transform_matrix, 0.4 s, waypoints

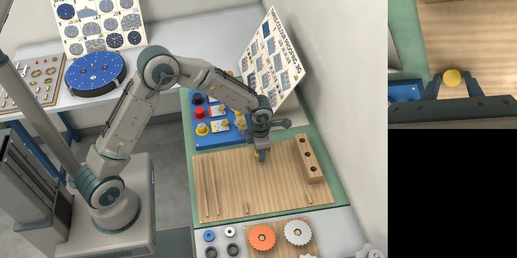R 560 155 15, 0 0 -100, 0 -100 0, 48. Base. Camera 400 -576 1037, -4 66 -75, 99 -10 -14
matrix: 1.000 -0.001 -0.001 0.560 -0.001 -1.000 0.001 0.155 -0.001 -0.001 -1.000 0.015; gripper: 0.048
base: 0.000 0.000 0.000

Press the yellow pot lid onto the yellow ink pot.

matrix: 1.000 -0.001 0.003 0.560 -0.001 -1.000 0.000 0.155 0.003 0.000 -1.000 0.014; gripper: 0.027
